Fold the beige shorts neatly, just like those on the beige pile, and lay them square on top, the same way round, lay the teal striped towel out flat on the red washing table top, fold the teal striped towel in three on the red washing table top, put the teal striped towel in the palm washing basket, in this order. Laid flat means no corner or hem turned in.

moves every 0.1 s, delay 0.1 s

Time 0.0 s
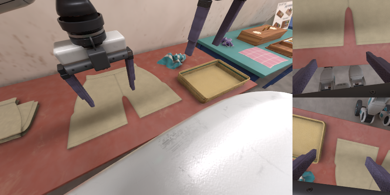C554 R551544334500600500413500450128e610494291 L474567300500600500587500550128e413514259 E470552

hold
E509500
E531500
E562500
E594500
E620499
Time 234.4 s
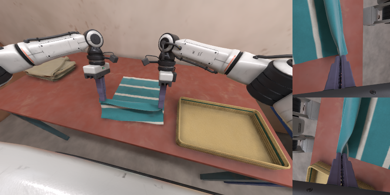C551 R519600315495592461512539591003e575537287 L447600326495592461488461409003e396538300 E512550

R502500484 L503500488 B515500509
R502499483499502500500 L504500487499501500500 B516500510
R503500484499502500500 L504500488499502500500 B516500510
R503500484 L503500488500502500500 B515501509
R503500483500502500500e514498496 L504500488500502500500 B515501509
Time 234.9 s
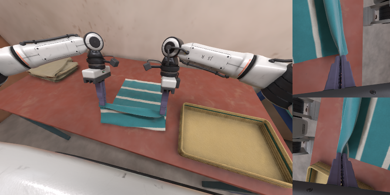C551 R520600306494592462515539591003e583538285 L448600319493592461485461409003e394538299 E512550

R503500483e514498495 L504500488 B515500509
R504500485499502500500e513499496 L504500489499502500500 B514500509
R503500486499502501500 L504499490500502500500 B513500508
R503500487 L504500491500502500500 B511500507
R503500489499502500500 L504500493 B510500506
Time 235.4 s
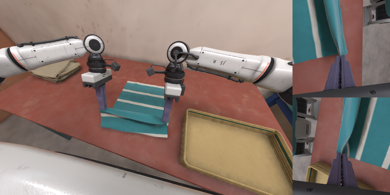C551 R522600297492592462518539590003e590537282 L450600313492592462482461410003e393538298 E512550

R502499490 L503500494500501500500 B509500505
R502500492500501500500 L502500495500501500500 B507500505
R502500494500501500500 L502500496500501500500 B505500504
R502500495 L503500498500501500500 B504500502
L503500500e502497502
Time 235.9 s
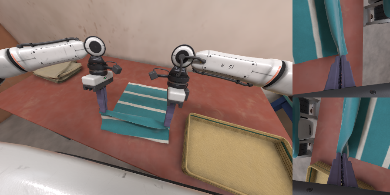C551 R523600292491592462521539590003e594537280 L452600310491592462480461410003e393538298 E512550

R502500500500501500500 L502500501500501500500e502497502
Le501499501
hold
R500500500
L500500500
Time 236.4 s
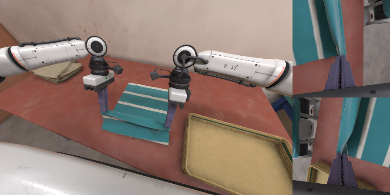C551 R524600292491592462522539589003e595537280 L453600310491592462478461410003e394537299 E512550

hold
hold
hold
R500502502499500500500 L500502502499500500500
R501504505497500501500 L501505505497500501500
R502507508495500501500 L502507508495500501500
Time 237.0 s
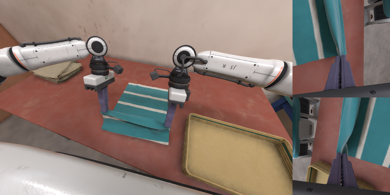C551 R524601292490591461521540589003e595538280 L453601311490592461479460411003e394537299 E512550

R503509510494500501500 L503509510494500501500
R502510511494500502500 L502510511494500502500
R502510511494500502500 L502510511493500502500
R502510511493500501500 L503509510493500502500e519501511
R502510510493500501500 L502510510493500502500e520497511
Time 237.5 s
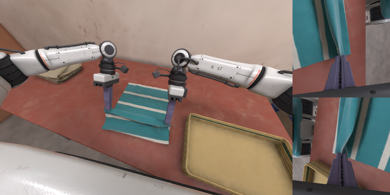C551 R525606298488586450520552583003e591543282 L454606316488585449480448417003e402541304 E512550

R502509510493500502500 L502509511493500501500e520496510
R503510510493500502500 L503509511494500501500e523498511
R503510511495499501500 L503509511495500502500
R502511511496499500500 L502511511496500501500
R502510512497500500500 L502511511497500501500
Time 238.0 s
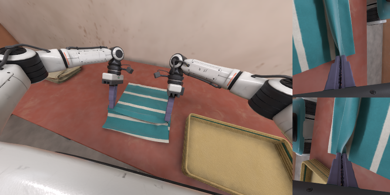C551 R527612304486578439518562576003e582548284 L456611322485578439482437424003e414541310 E512550

R503510512497500501500 L502510511498500501500
R503511511497500501500 L503511512498500501500
R502511511498500500500 L502511511497500501500
R502509509498500500500 L502509508
R501506506 L502506506499500500500
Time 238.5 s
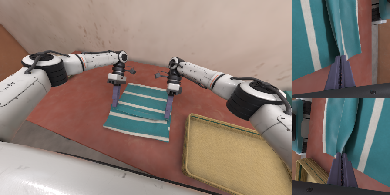C551 R528617310484574435517567572003e570552286 L457617328485574434483432428003e426546313 E512550

R501503503 L500503504
R501501501500500500500
hold
hold
hold
hold
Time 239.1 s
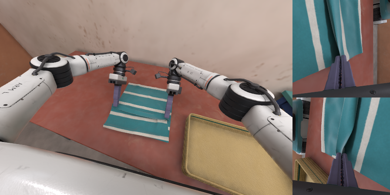C551 R528618311484573434517568571003e565553287 L457618329485573434483432429003e429548313 E512550

hold
R501500500 L502500500500501501500
R502500499 L503500501
R503500497500501500500 L504500502500501500500
R504500496500502500500 L505501502
R505501496 L506501502500502500500
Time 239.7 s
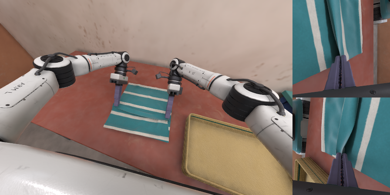C551 R529618310483573434518568571003e567553287 L459618330483573434482432429003e431548313 E512550

R504501497499501500500 L505501503
R503501497499501500500 L504501502500501500500
R503500498500501500500 L503501502500501500500
hold
hold
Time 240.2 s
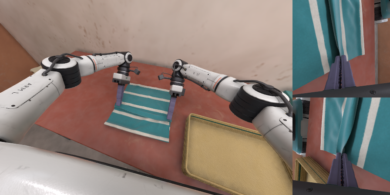C551 R531619309482573434519568571003e572553286 L461619331482573435481432429003e436549314 E512550

hold
hold
hold
R500500500500500500521 L500500500500500500521
hold
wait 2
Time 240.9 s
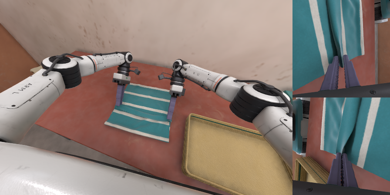C551 R531619309482573434519568571003e572553286 L461619331482573435481432429023e436549314 E512550

hold
hold
hold
hold
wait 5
R501501502502500499500 L501500502501500500500
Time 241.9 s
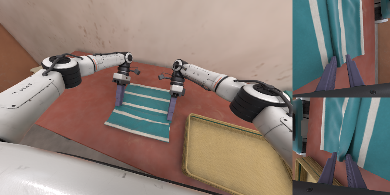C551 R531619309482573434519568571024e573553286 L461619331482573435481432429024e436549314 E512550

R501501505504500498500 L501500506503500499500
R503499510506500498500 L502499510506500498500
R504498514508501498500 L503499513508500498500
R504498514508501498500 L504498514508500498500
R503498513508500498500 L504498514508500497500
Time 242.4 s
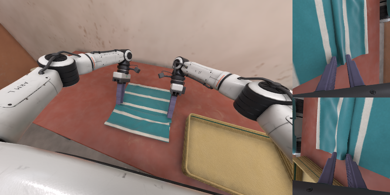C551 R533619313484579441522561576024e575551286 L462619335483579441479438424024e435547314 E512550

R503497514508500498500 L503497514508500497500
R503496514508500498500 L503495514509500498500e491489500
R504494513509500498500 L504494513509500498500e491487500
R504493512509500498500 L504493512508500498500
R503492511508500498500 L503493511508500498500
